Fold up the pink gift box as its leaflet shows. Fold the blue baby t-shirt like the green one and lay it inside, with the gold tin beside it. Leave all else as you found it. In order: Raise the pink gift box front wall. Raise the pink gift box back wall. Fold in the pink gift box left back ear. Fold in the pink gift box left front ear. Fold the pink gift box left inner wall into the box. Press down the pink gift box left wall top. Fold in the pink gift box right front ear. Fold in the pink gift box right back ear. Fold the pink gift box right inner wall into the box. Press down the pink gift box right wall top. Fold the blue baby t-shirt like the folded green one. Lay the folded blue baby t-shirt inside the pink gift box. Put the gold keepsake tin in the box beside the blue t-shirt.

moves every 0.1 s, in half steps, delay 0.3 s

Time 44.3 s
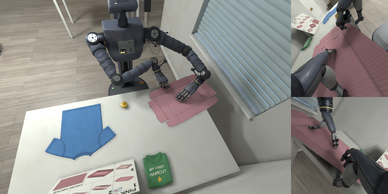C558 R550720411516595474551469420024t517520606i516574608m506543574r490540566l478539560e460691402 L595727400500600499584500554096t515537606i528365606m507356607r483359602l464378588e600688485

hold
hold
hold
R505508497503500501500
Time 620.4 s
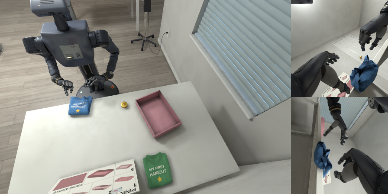C558 R368715389535509407580445524013t515527624i515566625m507544575r490540566l478539560e289716494 L407710395475521406542590509096t515512623i521395624m504399625r487398623l472405607e436723520

Rt500476501i504526501m498516536
Rt500467499i504529499m498542547
Rt500471497i507525497m498559536
Rt500482497i506515498m502546516
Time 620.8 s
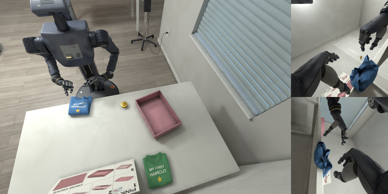C558 R368715389535509407580445524015t515526625i515568626m507543575r490540566l478539560e289716494 L407710395475521406542590509096t515512623i521395624m504394625r487393622l472399604e436723520

Rm502526501
Ri502502499
hold
hold
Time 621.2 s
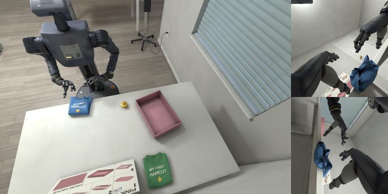C558 R368715389535509407580445524089t515492624i521601625m504591626r490540566l478539560e289716494 L407710395475521406542590509096t515512623i521395624m504394625r487393622l472399604e436723520

R500500500502500495500 L499502498501498502500
R503502501504498489500e504504500 L496504497503498505500
R504504500508498483500e505506497 L491508495504496509500
R505506497511498475500e509508496 L489512494505494511500e480500500
